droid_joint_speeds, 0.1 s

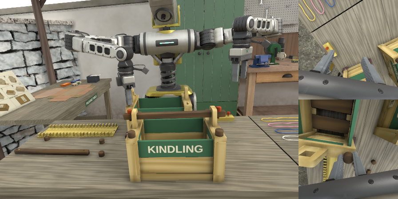R joints 101 49 -109 121 -89 78 138, 367 -178 176, 0 0 -100, 93 38 0, 22. L joints 115 75 -106 125 -80 93 -83, 340 300 257, 0 0 -100, 74 -67 0, 67. Torso joints 457. Base. Camera 1173 2 433, -95 -10 -30, -9 99 -7

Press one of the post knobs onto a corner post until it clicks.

[0.00, 0.00, 0.00, 0.00, 0.00, 0.00, 0.00, 1.00, 0.00, 0.00, 0.00, 0.00, 0.00, 0.00, 0.00, 0.40, 0.000, 0.000, 0.000, 0.00]
